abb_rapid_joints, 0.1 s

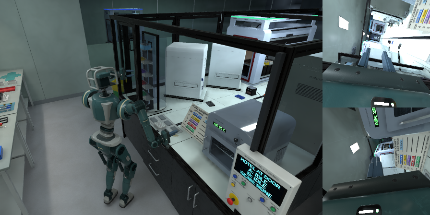R joints 39 137 -129 106 -88 -90 109, 65 -677 352, 85 -49 17, 15 -8 -99, 0. L joints 101 26 -52 128 47 -70 153, 381 -47 635, 70 -72 0, 1 0 -100, 34. Torso joints 455. Base. Camera -1098 -1194 1254, 77 43 -48, 49 -87 0
T_ROB_R: MoveAbsJ [39.5,137.1,-129.3,105.9,-88.0,-90.1,108.9], vmax, fine, tool0;
T_ROB_R: g_MoveTo 0.0;
T_ROB_L: MoveAbsJ [100.6,26.1,-51.8,127.8,46.7,-69.9,152.5], vmax, fine, tool0;
T_ROB_L: g_MoveTo 34.0;
Set_torso [454.8];
Set_base [0.0,0.0,0.0];

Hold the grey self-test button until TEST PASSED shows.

T_ROB_R: MoveAbsJ [39.5,137.1,-129.2,106.0,-88.0,-90.1,108.9], vmax, fine, tool0;
T_ROB_L: MoveAbsJ [100.6,26.2,-51.8,127.8,46.7,-69.9,152.5], vmax, fine, tool0;
Set_base [-28.6,-32.6,0.0];
